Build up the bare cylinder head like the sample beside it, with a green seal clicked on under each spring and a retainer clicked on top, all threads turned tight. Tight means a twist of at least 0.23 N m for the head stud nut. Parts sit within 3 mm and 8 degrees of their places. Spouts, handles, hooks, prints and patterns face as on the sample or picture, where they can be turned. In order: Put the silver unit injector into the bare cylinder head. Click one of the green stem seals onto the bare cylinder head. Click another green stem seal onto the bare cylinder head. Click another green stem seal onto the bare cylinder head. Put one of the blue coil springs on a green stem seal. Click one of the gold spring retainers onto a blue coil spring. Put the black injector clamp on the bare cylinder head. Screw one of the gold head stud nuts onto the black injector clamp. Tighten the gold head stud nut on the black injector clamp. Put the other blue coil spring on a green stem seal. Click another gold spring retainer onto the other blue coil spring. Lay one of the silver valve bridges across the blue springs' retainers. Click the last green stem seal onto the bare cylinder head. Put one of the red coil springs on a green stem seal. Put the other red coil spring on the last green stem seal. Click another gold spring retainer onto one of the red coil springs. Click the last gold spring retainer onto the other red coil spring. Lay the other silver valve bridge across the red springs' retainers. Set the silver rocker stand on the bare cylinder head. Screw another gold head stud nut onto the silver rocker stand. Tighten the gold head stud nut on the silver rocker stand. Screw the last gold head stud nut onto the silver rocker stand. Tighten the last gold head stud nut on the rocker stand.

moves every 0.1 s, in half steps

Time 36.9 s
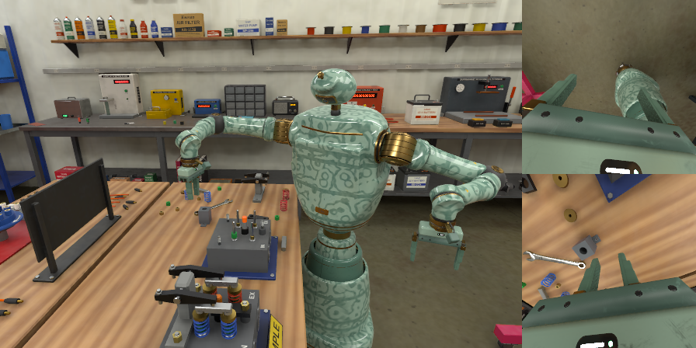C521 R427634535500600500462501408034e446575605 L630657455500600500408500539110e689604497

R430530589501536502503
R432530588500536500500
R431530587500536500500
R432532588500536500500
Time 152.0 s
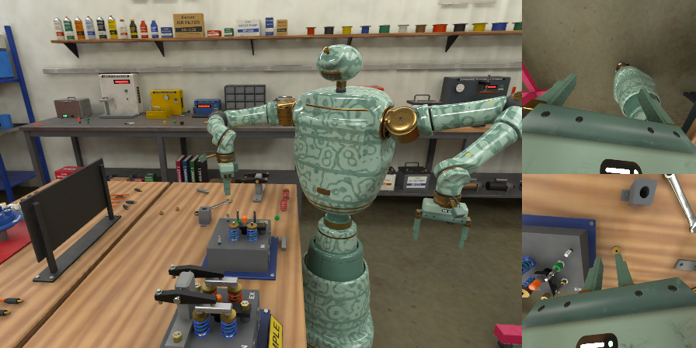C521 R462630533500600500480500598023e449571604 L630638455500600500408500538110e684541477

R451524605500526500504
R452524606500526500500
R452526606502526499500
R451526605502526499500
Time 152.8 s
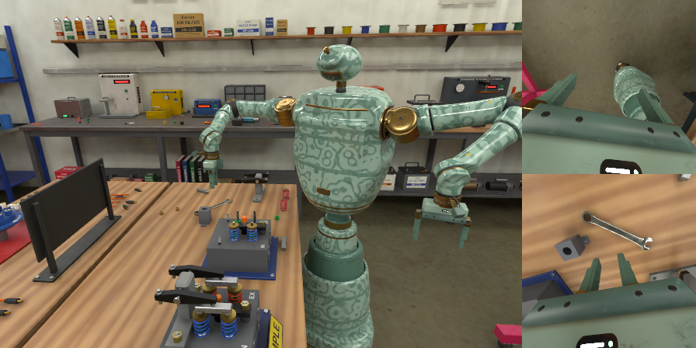C521 R442641577500600500518500598031e464562642 L630638455500600500408500538110e684541477

R453528604500526500504
R453530604500526500500
R452532602500526500500
R452532602500526500500
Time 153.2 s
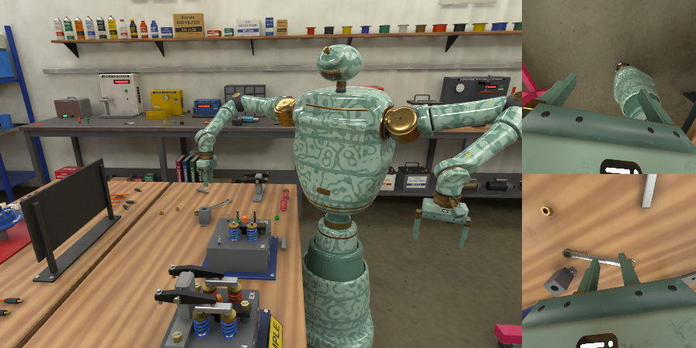C521 R434646596501600500534500594035e471557649 L630638455500600500408500538110e684541477

R454534601501526502503
R454536601501526502500e508506509
R456538597500524500500
R462534580500516500500
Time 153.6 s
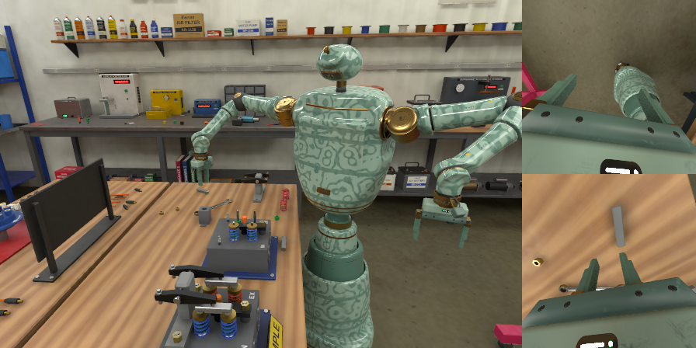C521 R423655619501600500553500585038e472557651 L630638455500600500408500538110e684541477

R473530559
R484522535
R493514519
R499508505
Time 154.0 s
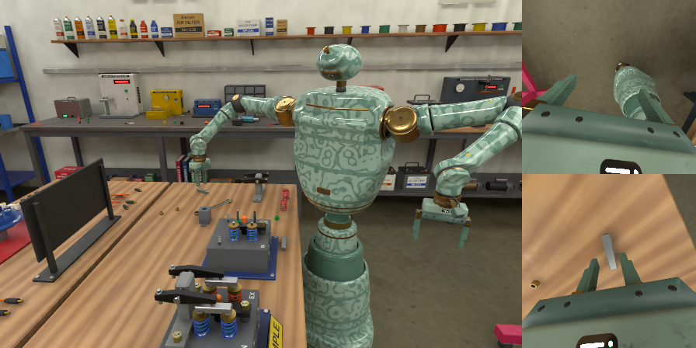C521 R419660628501600500555499584038e471558650 L630638455500600500408500538110e684541477

R500506500
hold
hold
hold
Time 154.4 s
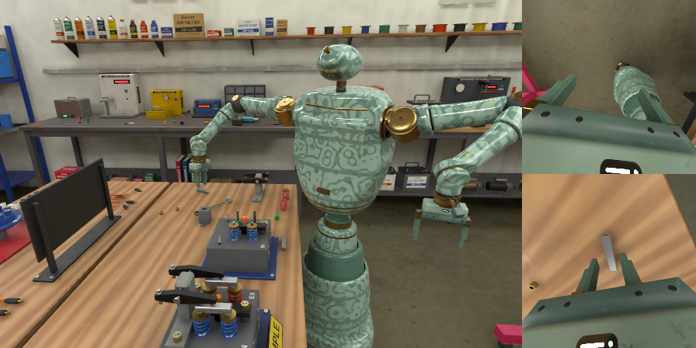C521 R419661628501600500555499584038e471559649 L630638455500600500408500538110e684541477

R500518500498502501494
R500536500498502501489
R503542501
R503534501
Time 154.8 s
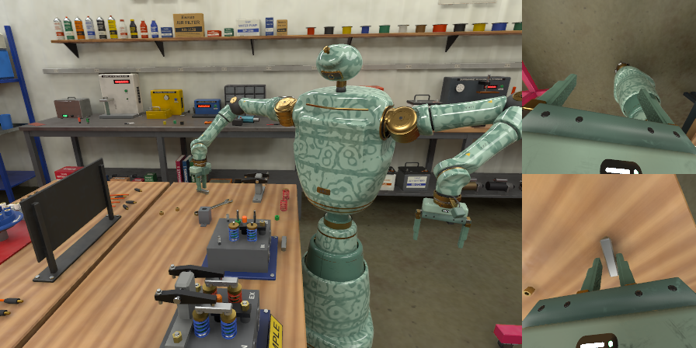C521 R419667628500600500555500583027e468561647 L630638455500600500408500538110e684541477

R503520501
hold
hold
R500498500501500502473
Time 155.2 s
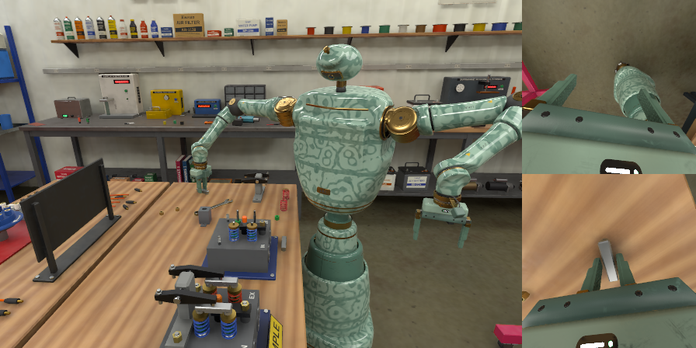C521 R420669628500600500555500583027e468562646 L630638455500600500408500538110e684541477

hold
R500500500500500500500
hold
hold
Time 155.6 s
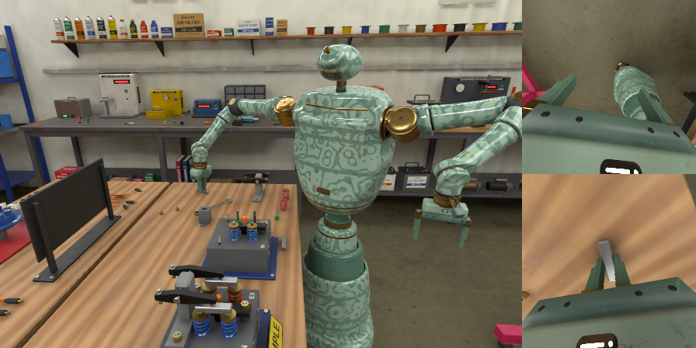C521 R420669628500600500556500583017e468562646 L630638455500600500408500538110e684541477

hold
hold
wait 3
R503484493
R509468480
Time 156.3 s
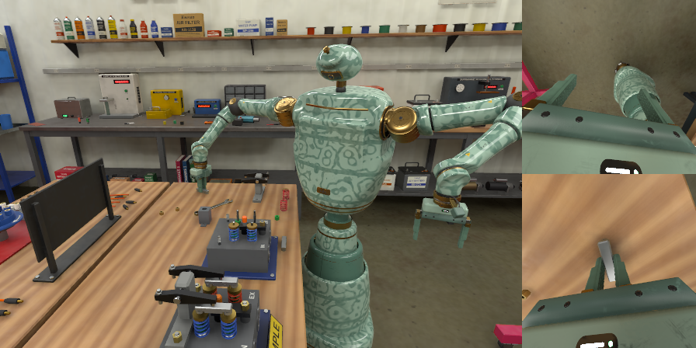C521 R420667627500600500555500583017e468562646 L630638455500600500408500538110e684541477

R518454454500498500500
R530446430500494500500
R535444415500492500500
R538448409500490500500
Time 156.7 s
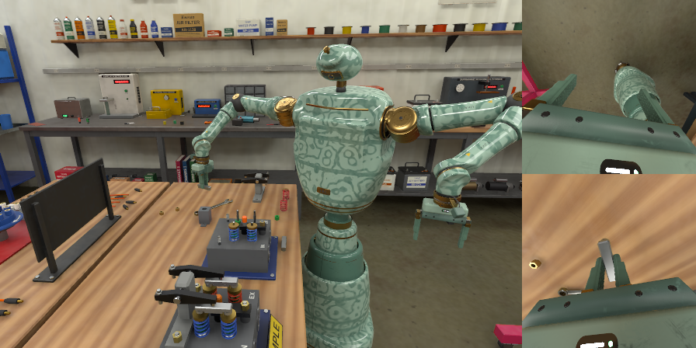C521 R425658615499600500553500585017e471558649 L630638455500600500408500538110e684541477

R539454403499490498500
R541456402499488498500
R541458402500490500500
R539458403500490500500
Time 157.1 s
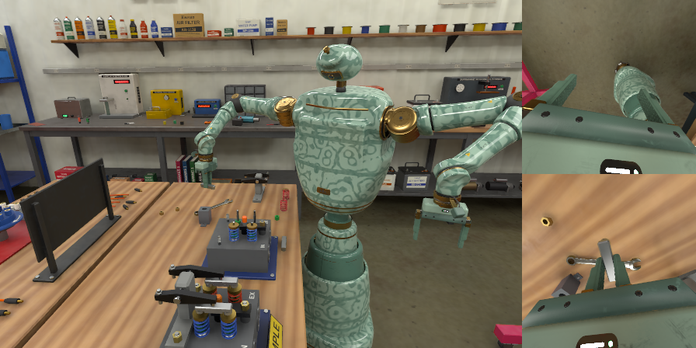C521 R434648592499600500545500589017e469558647 L630638455500600500408500538110e684541477

R541460402499490498500
R541462402499488498500
R540464401500488500500
R540464401500490500500
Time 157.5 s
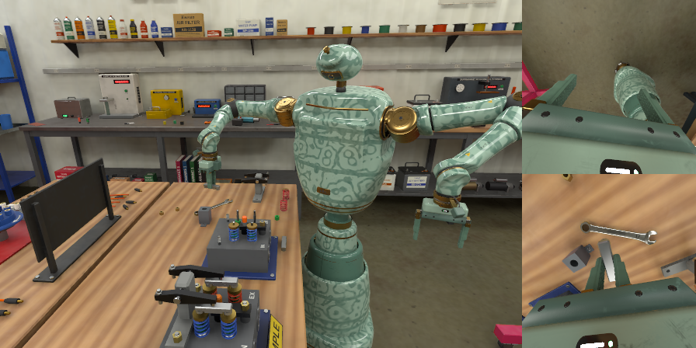C521 R442640571499600500538500593017e463563640 L630638455500600500408500538110e684541477

R542466400500490500500
R542468400500490500500e460524423
R542468400499490498500
R542468400499490498500
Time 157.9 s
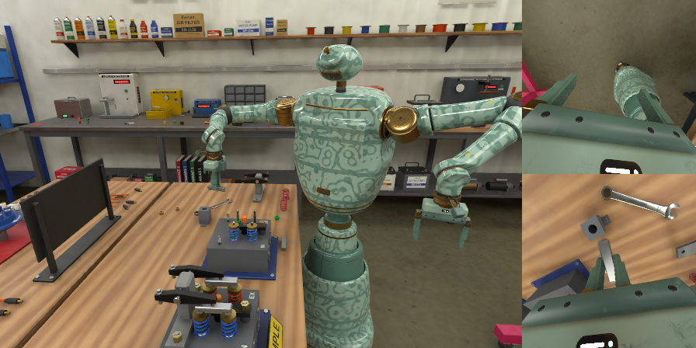C521 R451633550500600500531500595017e455568625 L630638455500600500408500538110e684541477

R543470398499490498500
R542472400500490500500
R542474400500490500500
R542476397500488500500
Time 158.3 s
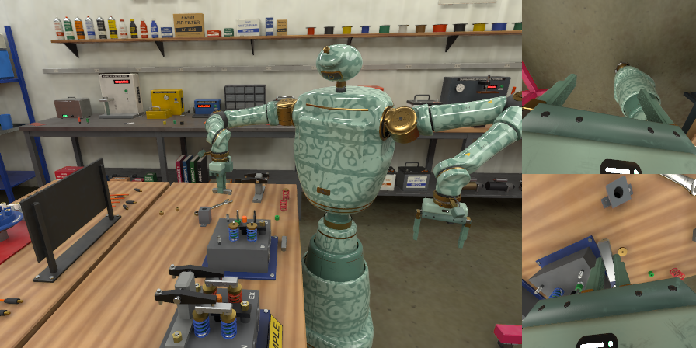C521 R459628529499600501524499597017e449571603 L630638455500600500408501538110e684541477

R544476396500488500500
R542478397500490500500
R542482397497490499500
R542486397497490499500
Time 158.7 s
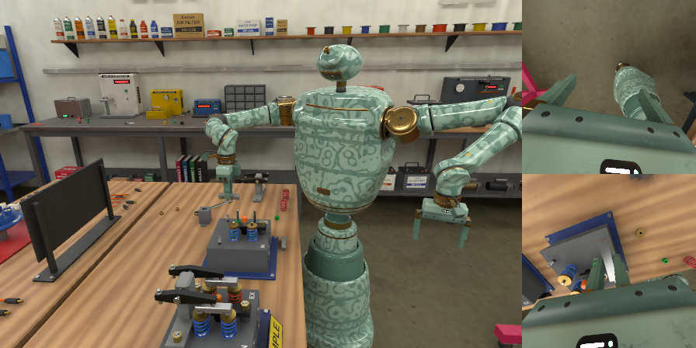C521 R468624507500600501516499599017e450571580 L630638455500600500408500538110e684541477

R542488397498490501500
R544492396500490500500
R542498397499490498500
R540506401497490499500
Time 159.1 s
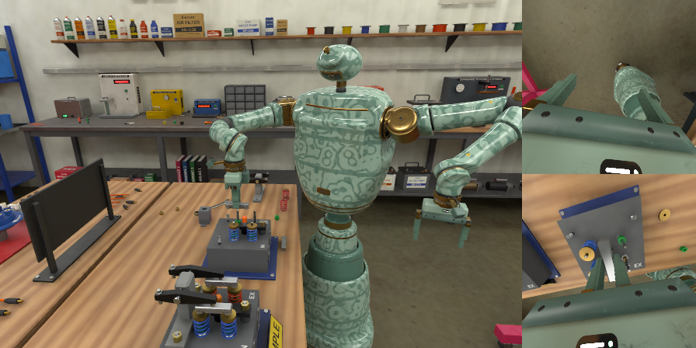C521 R477623485500600502509498600017e458570558 L630638455500600500408500538110e684541477

R533510419
R524512443498498501500
R510514470
R501514490
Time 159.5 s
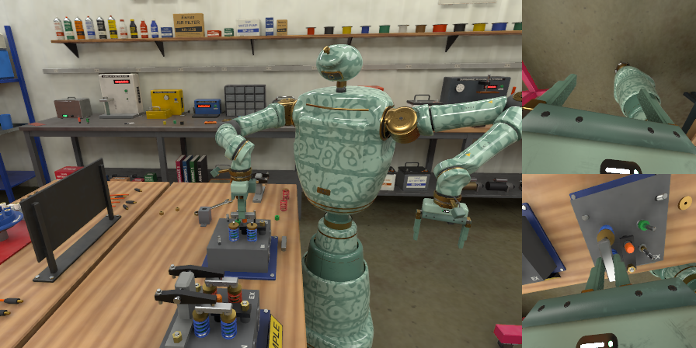C521 R481626474499600501508499600017e466570546 L630638455500600500408500538110e684541477

R498510501
R499506503
hold
hold
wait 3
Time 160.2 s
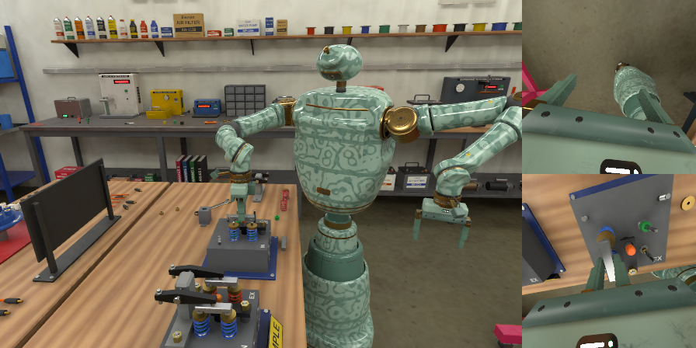C521 R481627475499600501508499600017e466571546 L630638455500600500408500538110e684541477

R501496502
hold
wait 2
R499500503
R500502504
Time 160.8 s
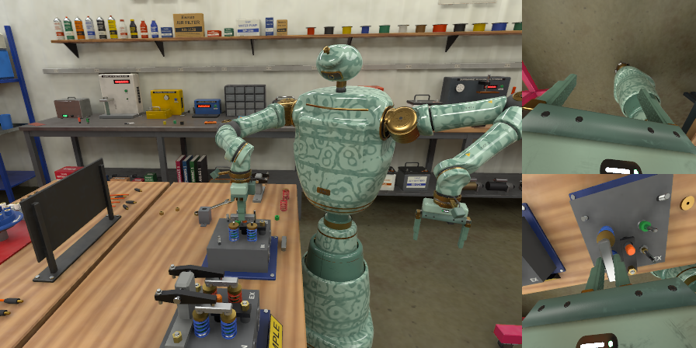C521 R481627475499600501508499600017e466571546 L630638455500600500408500538110e684541477

R502504503
R501506502
R500508500
R500508500
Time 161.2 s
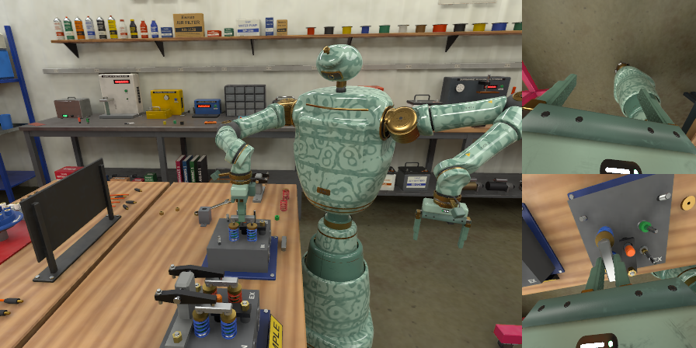C521 R481628475499600501508499600017e466572546 L630638455500600500408500538110e684541477

R500508500
R501508502
R501504502
hold
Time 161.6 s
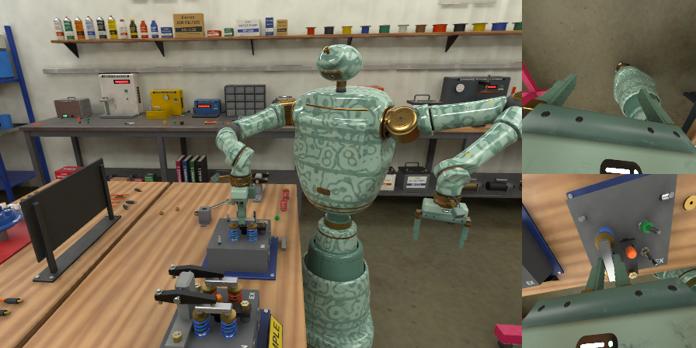C521 R481630475499600501507499600017e466573546 L630638455500600500408500538110e684541477

hold
R500498500500500500510
R500498500500500500508
hold
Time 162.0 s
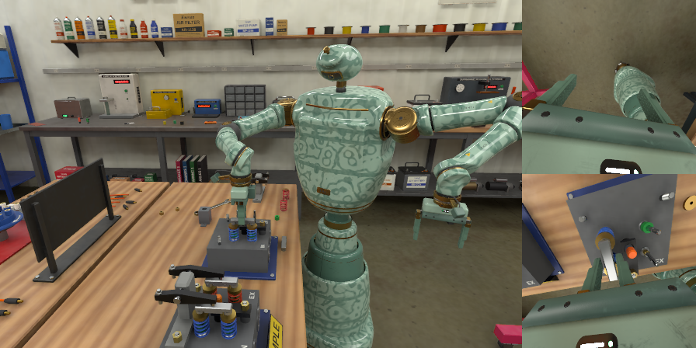C521 R481630475499600501508499600025e466573546 L630638455500600500408500538110e684541477

R501500502
R501488502
R501466502
R501448502
R498444501
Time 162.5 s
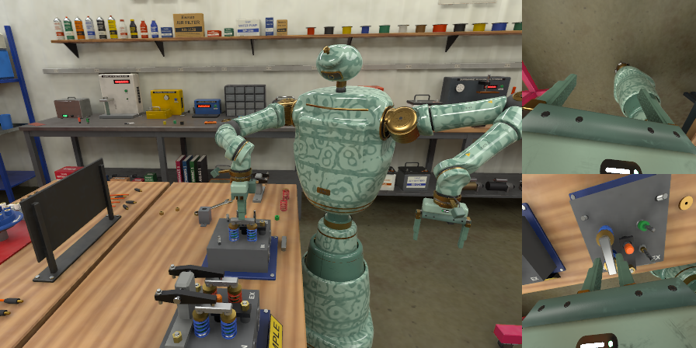C521 R481624475499600501508500600025e465570546 L630638455500600500408500538110e684541477

R498458501
hold
hold
hold
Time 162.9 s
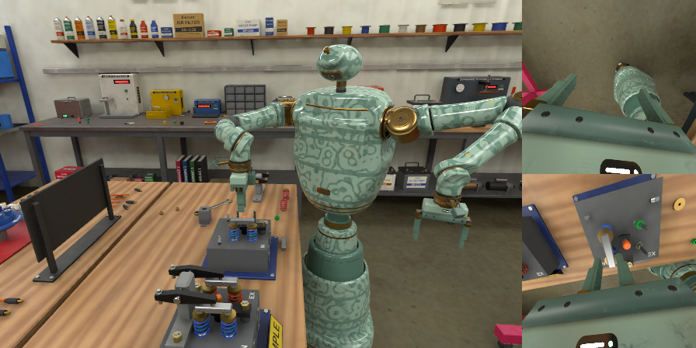C521 R481619475499600501508499600025e465566546 L630638455500600500408500538110e684541477

hold
R501498502
B501503495
B502507485
B503513473
R501500497 B504518463
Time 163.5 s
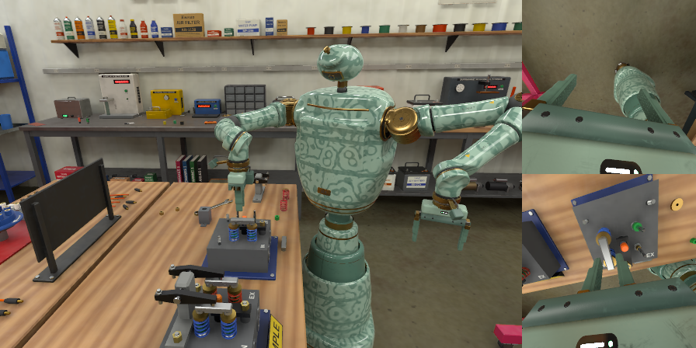C521 R479619477499600501512499599025e466566548 L627638451500600500409500542110e682541471

B506523453
B508527444
B509531436
B510534428
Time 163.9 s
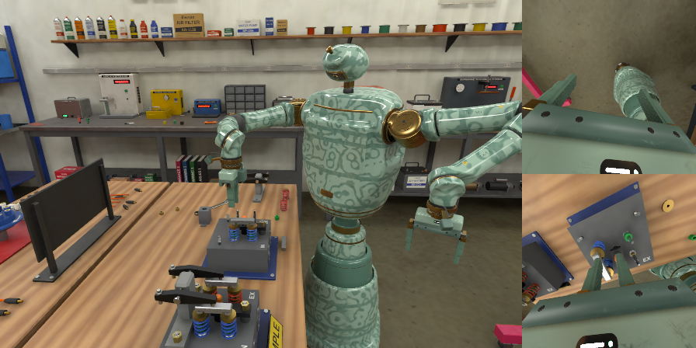C521 R472619485499600501527499596025e471566557 L615638436500600500417500556110e672541447

B511536423
B511538420
B512539418
B512539418
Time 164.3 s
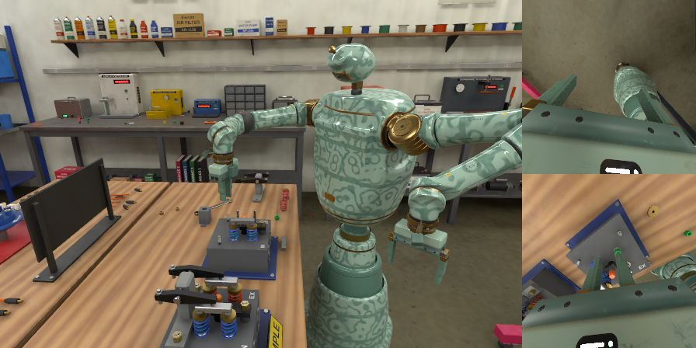C521 R465619498500600501548499588025e480566569 L592638418500600500432500573110e651541416

B512539417
B511537421
B511535425
B510533431
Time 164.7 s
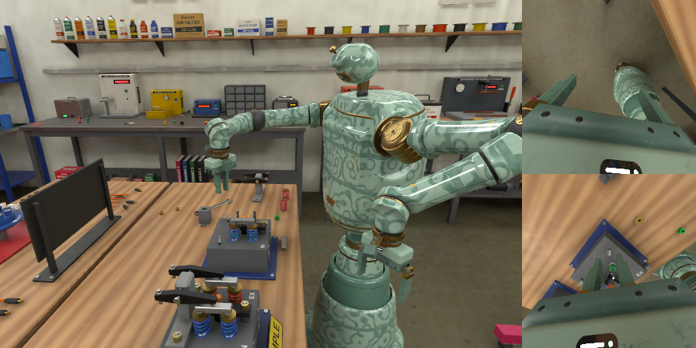C521 R461619513500600501567499574025e491566578 L566638406500600500450500587110e623541390

B508530437
B507526446
B506521456
B504516466
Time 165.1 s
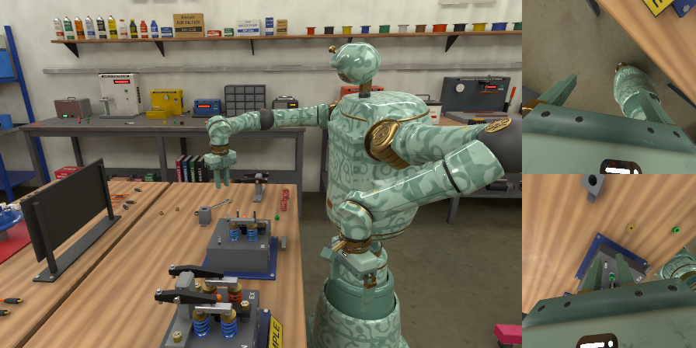C521 R460619523500600501578499563025e501566583 L547638400500600500465500594110e600541376

B502511476
B501506488
hold
hold
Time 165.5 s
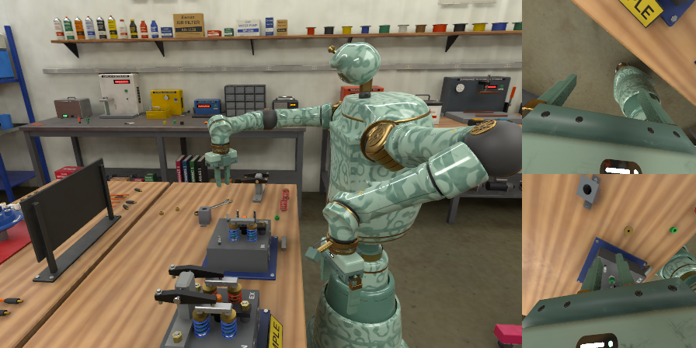C521 R460619526500600501581499559025e504566584 L541638400500600500469500595110e593541373

hold
hold
R505500501
R530510515
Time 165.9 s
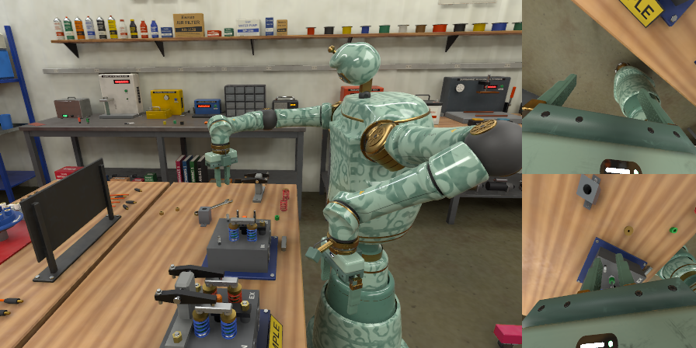C521 R460619526500600501581499559025e504566584 L541638400500600500469500595110e593541373

R555522529500502500504
R574536541500506500500
R584548545500508500506
R586556546500510500500
